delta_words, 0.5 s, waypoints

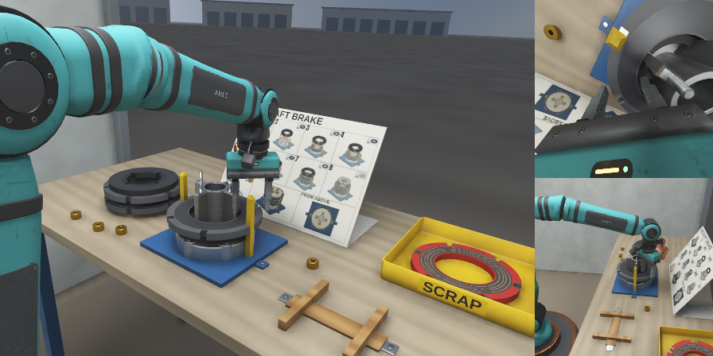R -20 383 845, 0 100 0, -99 1 -15, 58. Camera 482, 1 35 94, 100 -4 0

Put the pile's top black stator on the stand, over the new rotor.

R left 5 up 97 away 4
